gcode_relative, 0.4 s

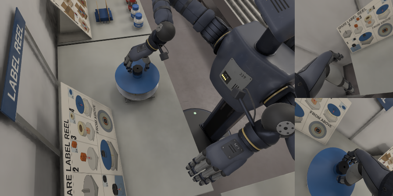R 444 -247 151, -1 -1 -100, 94 -35 -1, 53, tips 15 13 124, 21 81 126, 4 80 126, -13 81 122, -28 83 109. L 457 232 283, 0 0 -100, -100 0 0, 96, tips 15 12 123, 21 -106 124, 4 -106 125, -13 -107 122, -28 -104 102. Base. Camera 702 268 833, -28 -45 -85, -89 45 6

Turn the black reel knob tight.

T1 G91 G1 X0.1 Y-1.6 Z0.1 A0.3 B0.1 C41.9 S52.7
